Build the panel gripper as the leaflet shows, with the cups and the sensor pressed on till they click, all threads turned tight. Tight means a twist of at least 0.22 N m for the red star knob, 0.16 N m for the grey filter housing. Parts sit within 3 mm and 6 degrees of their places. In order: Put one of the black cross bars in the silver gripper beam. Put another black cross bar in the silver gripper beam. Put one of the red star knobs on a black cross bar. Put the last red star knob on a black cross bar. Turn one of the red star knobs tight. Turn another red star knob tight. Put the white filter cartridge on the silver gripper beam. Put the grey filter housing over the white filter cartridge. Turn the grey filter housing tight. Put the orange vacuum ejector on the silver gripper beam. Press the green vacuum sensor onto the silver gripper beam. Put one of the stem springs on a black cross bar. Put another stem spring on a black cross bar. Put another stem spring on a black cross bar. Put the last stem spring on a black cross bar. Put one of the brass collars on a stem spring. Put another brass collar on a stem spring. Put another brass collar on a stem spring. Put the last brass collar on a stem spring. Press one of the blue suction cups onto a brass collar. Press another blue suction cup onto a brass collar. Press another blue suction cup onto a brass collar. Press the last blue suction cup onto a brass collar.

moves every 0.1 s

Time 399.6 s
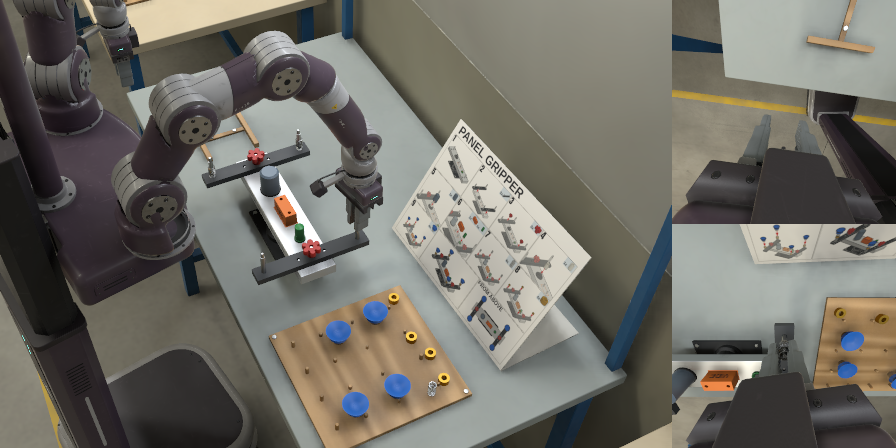C548 R508827554500600501560500420015e473713536 L373819659500600499540499408037e369698631

R499517499
R499512499500500500512
R499505499500500500500
R499501499
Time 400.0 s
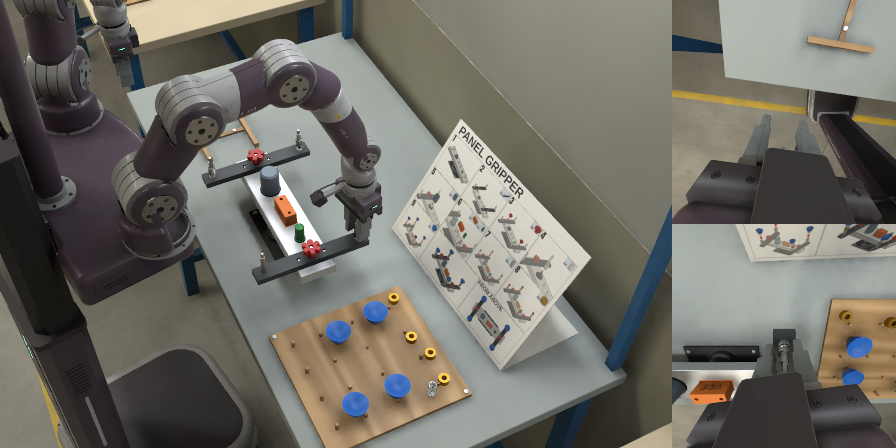C548 R508834553501600500560500420027e474717537 L373819659500600499540499408037e369698630

hold
R500498499
R500492499
R500485498
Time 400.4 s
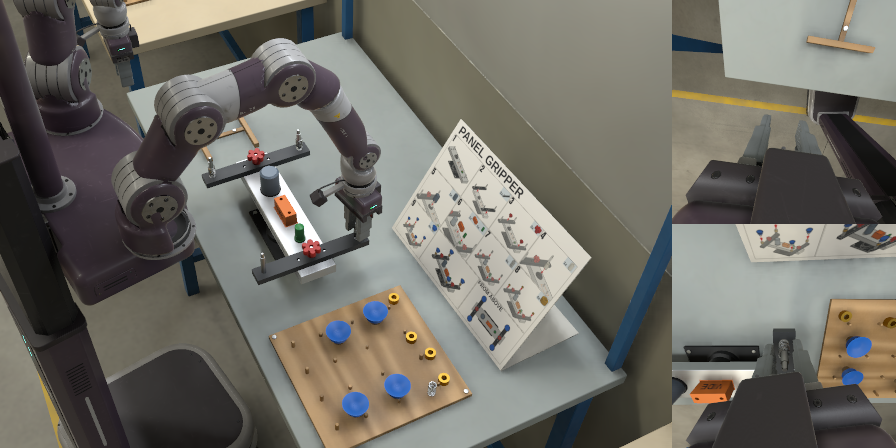C548 R508833553501600500560500420027e474716537 L373819659500600499540499408037e369698631

R500472495500502500500
R501463489500504500503
R503466473500506500500
R505475459500507500500
